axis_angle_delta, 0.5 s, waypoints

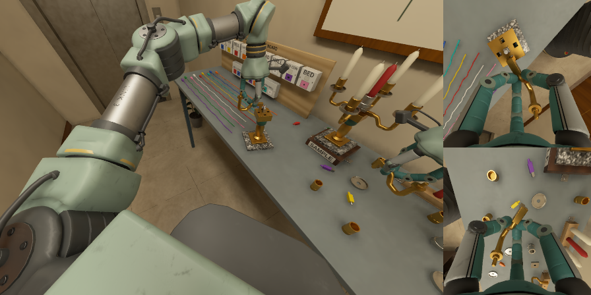R 487 -273 174, 9 11 -99, 47 -88 -6, 5, tips 0 -19 146, 4 4 145, -7 4 145. L 602 148 207, -5 -12 -99, -82 -56 11, 4, tips 0 16 145, 4 -5 144, -6 -5 143. Base. Camera 98 34 497, 61 30 -73, 44 -90 0

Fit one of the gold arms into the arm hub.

right position: 0.0 0.0 0.0; gripper: 1.1; thumb: 0.0 2.0 -1.1; index: -2.3 -1.4 -1.9; middle: 2.2 -1.3 -1.7
left position: 0.2 0.4 -1.4; rotation: 0.86 -0.31 -0.41 1.1; gripper: 0.8; thumb: 0.0 -1.9 -1.0; index: -1.9 1.3 -1.6; middle: 1.9 1.2 -1.5
base: 0.0 0.0 0.0
